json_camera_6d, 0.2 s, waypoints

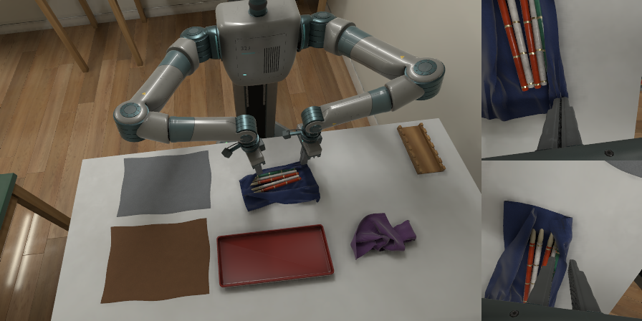R 64 29 1151, 20 49 85, -34 -78 53, 24. L 250 0 1200, 5 51 86, -25 -82 51, 2. Base. Camera 1934, -6 -51 -86
{"right": {"position": [0.064, 0.029, 1.151], "rotation": [-0.919, 0.394, -0.016, -0.343, -0.778, 0.526], "gripper": 0.024}, "left": {"position": [0.250, 0.000, 1.200], "rotation": [-0.967, 0.241, -0.082, -0.248, -0.825, 0.508], "gripper": 0.002}, "base": [0.000, 0.000, 0.000]}

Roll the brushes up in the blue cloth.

{"right": {"position": [0.064, 0.029, 1.151], "rotation": [-0.919, 0.394, -0.016, -0.343, -0.778, 0.526], "gripper": 0.024}, "left": {"position": [0.249, -0.008, 1.191], "rotation": [-0.963, 0.255, -0.091, -0.265, -0.821, 0.506], "gripper": 0.000}, "base": [0.000, 0.000, 0.000]}
